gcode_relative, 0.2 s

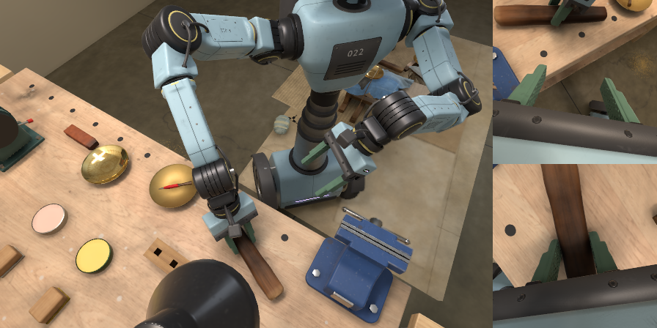R 517 -413 26, 40 16 -90, 38 -93 0, 40. L 441 -226 148, 3 -66 -75, -100 -5 0, 76. Camera 731 -418 714, -53 7 -84, 20 98 -4

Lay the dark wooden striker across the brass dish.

T1 G91 G1 X0.0 Y0.0 Z5.9 A0.0 B0.0 C0.0 S29.5
